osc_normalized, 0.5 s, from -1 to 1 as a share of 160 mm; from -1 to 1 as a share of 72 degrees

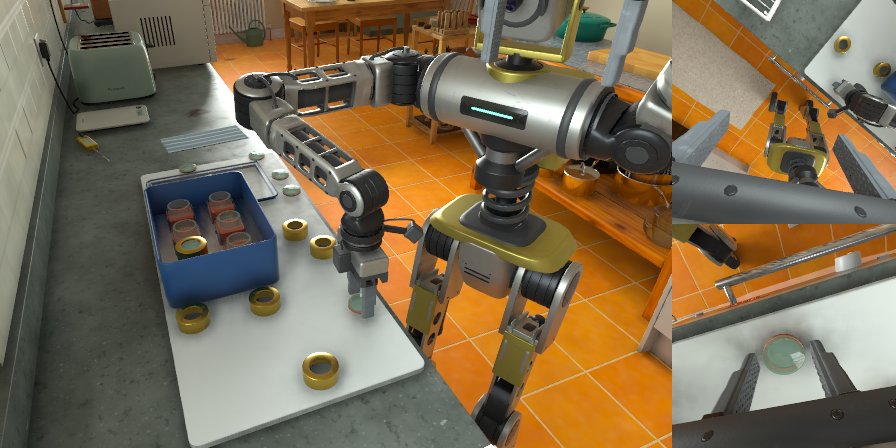R 363 -68 33, 0 0 -100, 49 87 0, 54. L 369 163 481, 0 0 -100, 0 -100 0, 110. Base. Camera 878 343 615, -62 -56 -54, -67 74 -1

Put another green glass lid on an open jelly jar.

[0.000, 0.001, -0.010, 0.000, 0.000, 0.000, 0.74, 0.000, 0.000, 0.000, 0.000, 0.000, 0.000, -1.00, 0.000, 0.000, 0.000]
